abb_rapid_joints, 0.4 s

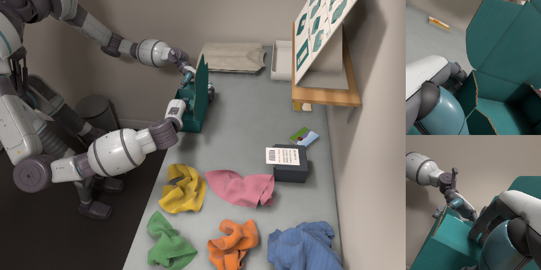R joints 54 34 -30 92 105 -68 -67, 685 -70 883, 3 54 -84, 4 84 54, 50, tips 22 23 153, 30 93 154, 6 93 154. L joints 30 34 -16 102 80 -40 24, 681 140 825, 1 -89 -46, -100 -2 0, 119, tips 20 23 146, 30 -138 147, 7 -137 152. Torso joints 473. Base. Camera 1023 -957 1728, -19 68 -71, 98 21 -7
T_ROB_R: MoveAbsJ [53.8,33.6,-30.4,91.8,104.7,-67.6,-66.7], vmax, fine, tool0;
T_ROB_R: g_MoveTo 49.7;
T_ROB_R: Set_thumb [21.8,23.0,153.3];
T_ROB_R: Set_index [30.3,93.5,154.0];
T_ROB_R: Set_middle [6.0,92.6,154.3];
T_ROB_L: MoveAbsJ [29.8,34.4,-15.5,101.9,79.6,-40.4,24.3], vmax, fine, tool0;
T_ROB_L: g_MoveTo 119.0;
T_ROB_L: Set_thumb [19.5,22.9,146.4];
T_ROB_L: Set_index [30.1,-137.8,146.7];
T_ROB_L: Set_middle [7.2,-137.5,152.0];
Set_torso [473.2];
Set_base [0.0,0.0,0.0];

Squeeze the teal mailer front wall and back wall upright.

T_ROB_R: MoveAbsJ [58.6,33.2,-36.5,91.2,95.7,-68.4,-60.4], vmax, fine, tool0;
T_ROB_R: g_MoveTo 40.8;
T_ROB_R: Set_thumb [21.8,29.9,152.3];
T_ROB_R: Set_index [29.3,90.5,154.0];
T_ROB_R: Set_middle [6.1,90.5,154.0];
T_ROB_L: MoveAbsJ [29.9,34.4,-15.6,101.9,79.3,-40.7,25.0], vmax, fine, tool0;
T_ROB_L: Set_thumb [17.8,12.6,149.3];
T_ROB_L: Set_index [30.0,-131.8,148.7];
T_ROB_L: Set_middle [6.3,-123.3,154.4];
Set_base [0.0,0.1,0.0];
